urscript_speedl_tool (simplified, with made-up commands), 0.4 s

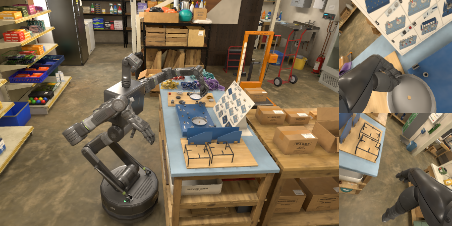R -118 719 1005, 0 100 0, 97 0 -26, 96, tips 15 -12 123, 21 106 124, 4 106 125, -13 107 122, -28 104 102. L 304 843 1824, -25 97 -2, -96 -25 -10, 0, tips 15 -44 124, 21 -55 126, 4 -54 124, -12 -48 121, -27 -51 109. Base. Camera 962, 2 49 87, 100 -3 0

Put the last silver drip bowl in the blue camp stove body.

right: speedl(in_tool([-0.002, 0.001, 0.001, 0.00, 0.00, 0.00]), a=5)
right: rq_move(0)
right: set_thumb([0.000, 0.000, 0.000])
right: set_index([0.000, 0.000, 0.000])
right: set_middle([0.000, 0.000, 0.000])
right: set_ring([0.000, 0.000, 0.000])
right: set_little([0.000, 0.000, 0.000])
left: speedl(in_tool([0.235, 0.049, 0.030, 0.00, 0.00, 0.00]), a=5)
left: rq_move(255)
left: set_thumb([0.000, 0.000, 0.000])
left: set_index([0.000, 0.000, 0.000])
left: set_middle([0.000, 0.000, 0.000])
left: set_ring([0.000, 0.000, 0.000])
left: set_little([0.000, 0.000, 0.000])
set_base([0.000, 0.000, 0.000])
